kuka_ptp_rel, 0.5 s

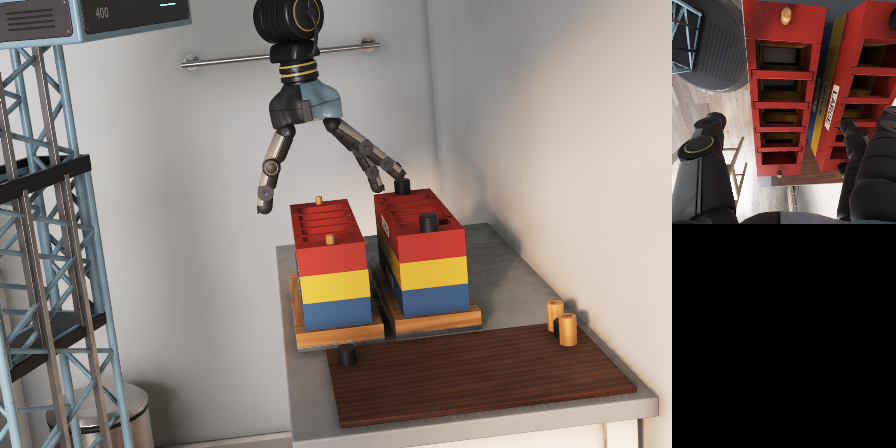R joints -31 54 -22 140 -48 -24 41, 449 68 205, 7 3 -100, 91 40 8, 152, tips 0 -92 176, 30 124 158, 0 90 178, -30 124 158. Torso joints 818. Base. Camera 1041 -1423 537, -35 91 -24, 94 33 -9

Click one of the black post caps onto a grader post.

PTP_REL {A1 9.37, A2 -7.78, A3 6.74, A4 -1.53, A5 -6.37, A6 10.83, A7 13.31}
